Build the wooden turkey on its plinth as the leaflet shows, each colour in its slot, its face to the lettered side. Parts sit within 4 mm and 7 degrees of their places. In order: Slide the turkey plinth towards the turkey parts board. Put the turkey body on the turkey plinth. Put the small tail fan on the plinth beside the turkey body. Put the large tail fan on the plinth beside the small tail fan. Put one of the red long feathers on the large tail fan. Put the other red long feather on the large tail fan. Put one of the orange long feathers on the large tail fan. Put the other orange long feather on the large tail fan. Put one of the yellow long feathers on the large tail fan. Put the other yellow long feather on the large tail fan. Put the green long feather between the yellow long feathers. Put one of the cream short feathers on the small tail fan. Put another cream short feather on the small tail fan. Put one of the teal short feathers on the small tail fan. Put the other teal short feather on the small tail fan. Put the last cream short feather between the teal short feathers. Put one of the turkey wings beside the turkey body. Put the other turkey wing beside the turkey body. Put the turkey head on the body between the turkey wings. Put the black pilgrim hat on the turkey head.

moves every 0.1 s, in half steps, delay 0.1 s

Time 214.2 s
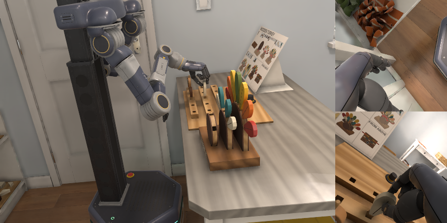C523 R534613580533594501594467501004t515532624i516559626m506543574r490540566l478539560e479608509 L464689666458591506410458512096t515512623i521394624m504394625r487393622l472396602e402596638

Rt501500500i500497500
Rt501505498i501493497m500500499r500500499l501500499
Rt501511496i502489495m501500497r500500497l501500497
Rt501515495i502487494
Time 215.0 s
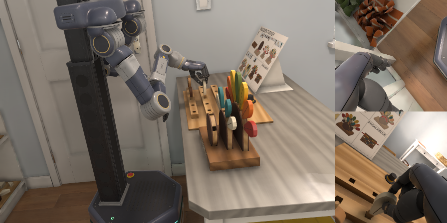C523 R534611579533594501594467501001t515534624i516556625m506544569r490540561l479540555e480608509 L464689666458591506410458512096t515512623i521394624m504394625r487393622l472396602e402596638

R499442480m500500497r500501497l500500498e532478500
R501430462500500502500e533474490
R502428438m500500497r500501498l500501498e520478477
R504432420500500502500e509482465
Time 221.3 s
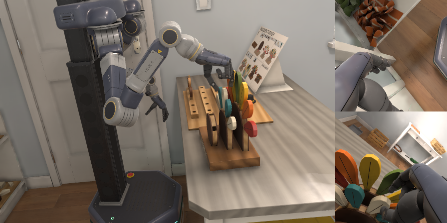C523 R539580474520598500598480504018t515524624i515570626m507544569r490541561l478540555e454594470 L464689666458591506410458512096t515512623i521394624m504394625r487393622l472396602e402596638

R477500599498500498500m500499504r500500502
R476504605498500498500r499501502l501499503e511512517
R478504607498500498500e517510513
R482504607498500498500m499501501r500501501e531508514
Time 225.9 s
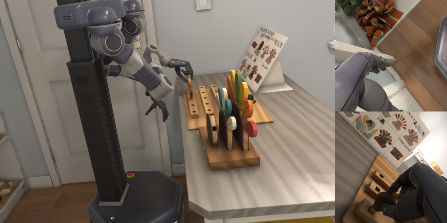C523 R518618618536592487593465506005t515532625i516561626m506543574r490540566l479539560e484603548 L464689666458591506410458512096t515512623i521394624m504394625r487393622l472396602e402596638

Rt500502499i500497499
Rt500507497i501493497m500500499r500500499l500500499
Rt501512495i502488495m501500497r500500497l500500498
R500496498t502516495i503486495l501500497
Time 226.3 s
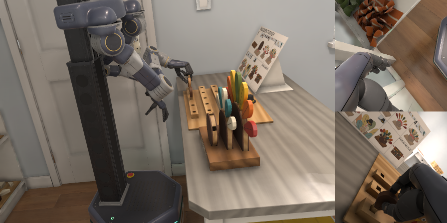C523 R518619618536592487593465506002t515533624i516558626m506544574r490540566l479539559e484603548 L464689666458591506410458512096t515512623i521394624m504394625r487393622l472396602e402596638

R498488498m500500497r500500497e508492501
R498474498i502487495m500500497r500500497l501501497e514488505
R500460494502500500500t502514496i501486495m500500497r500500497
R508448478506500500500m500500497r500500497l500500498
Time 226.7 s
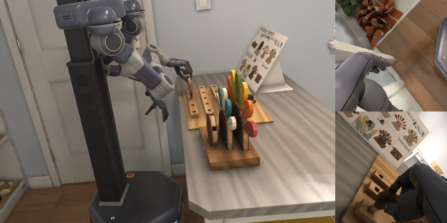C523 R517617618536592487593465506001t515535624i517558626m506544570r490540562l479539556e485601548 L464689666458591506410458512096t515512623i521394624m504394625r487393622l472396602e402596638

R515444457508500501500m500500497r500500497l500500498
R523444431510498503500
R526446414512498503500t502514495m500500497r500501497l500501498
R529450406514500501500
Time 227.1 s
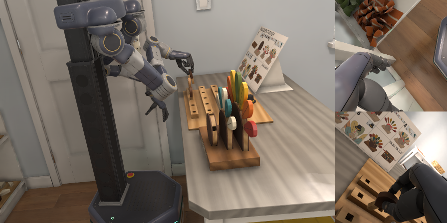C523 R521605609535593493594466505000t515535624i516557625m507544566r491540559l479540553e488602542 L464689666458591506410458512096t515512623i521394624m504394625r487393622l472396602e402596638

R531456404516500501500e493516427
R529460402516498503500m500501498r499501499l500501499
R527462400516498503500
R527464398516500503500
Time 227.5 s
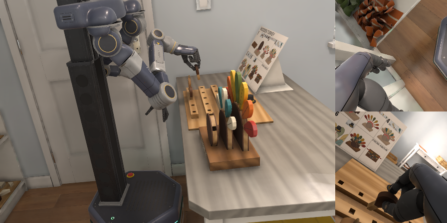C523 R528595589533594504594467502001t515535624i516557625m507544564r490541557l479541552e485606526 L464689666458591506410458512096t515512623i521394624m504394625r487393622l472396602e402596638

R525468398516500501500r500502499l500501500
R522472395516500501500
R520476393518500503500e455514453
R516480393518498503500
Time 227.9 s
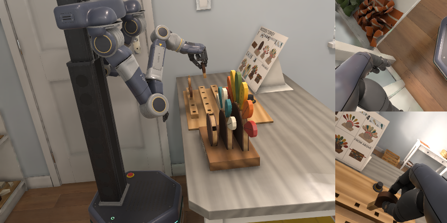C523 R533588566531594517595469498001t515535624i516557625m507545563r490543556l478542551e476611514 L464689666458591506410458512096t515512623i521394624m504394625r487393622l472396602e402596638

R512486391518498501500
R506492390518500503500
R500496392520500503500
R494502391520498503500
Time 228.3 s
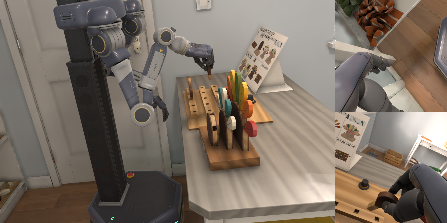C523 R536585543529591530596472495001t515535624i516557625m507545563r490543556l478542551e465614507 L464689666458591506410458512096t515512623i521394624m504394625r487393622l472396602e402596638

R490506391518498503500
R488504391518498503500
R486502391520498503500
R488498391520498503500
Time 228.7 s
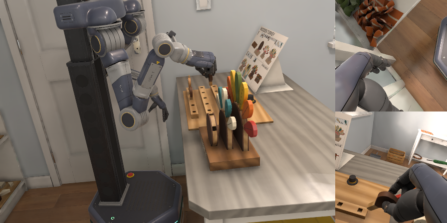C523 R534585519526586543596475492001t515535624i516557625m507545563r490543556l478542551e458615505 L464689666458591506410458512096t515512623i521394624m504394625r487393622l472396602e402596638

R490494391518498503500e503482454
R490492391518498503500e506478446
R492492391518498503500
R494490393518498503500
